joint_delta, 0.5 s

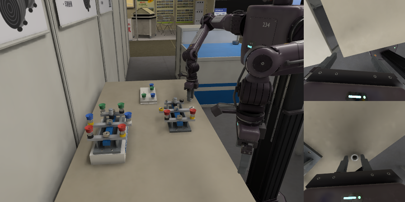R joints 86 88 -130 120 -51 -21 -16, 268 -366 23, 0 0 -100, -75 -66 0, 38. L joints 123 68 -135 105 -74 8 92, 436 382 191, 0 0 -100, -52 -86 0, 110. Torso joints 813. Base. Camera 798 792 609, -20 -88 -44, -97 23 -2

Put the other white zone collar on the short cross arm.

R436491549488516502493500 L501500500500499500500500 B500500500
